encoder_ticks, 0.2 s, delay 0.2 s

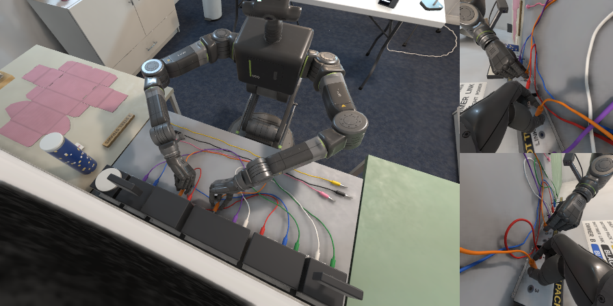R joints 102 37 -90 79 98 -36 -67, 713 -113 39, 66 0 -75, 0 100 0, 8, tips 16 31 125, 15 64 126, 7 45 63, -10 43 56, -22 42 51. L joints 111 26 -106 75 103 -26 -61, 714 35 38, 66 -1 -75, 2 100 0, 8, tips 16 -31 124, 15 -63 125, 7 -45 63, -10 -43 56, -22 -42 51. Torso joints 135. Base. Camera 872 182 789, -44 -22 -87, -40 91 -3
3204,2467,1025,2942,3163,1644,1281,8,16,31,125,15,64,126,7,45,63,-10,43,56,-22,42,51,3310,2344,843,2907,3223,1751,1359,8,16,-31,124,15,-63,125,7,-45,63,-10,-43,56,-22,-42,51,135,0,0,2048

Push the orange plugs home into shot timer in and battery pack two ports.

3216,2496,996,3007,3115,1667,1345,10,15,29,125,16,64,126,7,44,72,-10,41,64,-21,39,56,3350,2358,780,2979,3142,1800,1489,9,15,-30,124,15,-64,125,6,-43,72,-10,-41,63,-21,-40,57,135,0,0,2048
